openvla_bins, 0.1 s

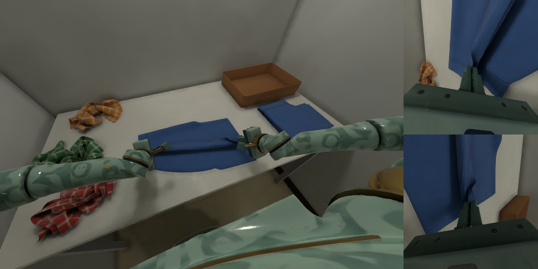R 173 25 603, -29 -4 96, -30 -94 -13, 4. L -224 69 581, -19 -7 98, 20 97 11, 4. Base. Head -20 52. Camera 548, 0 -62 -78

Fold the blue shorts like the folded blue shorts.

130 135 127 130 126 128 12 129 131 128 131 128 129 0 128 128 128 128 128
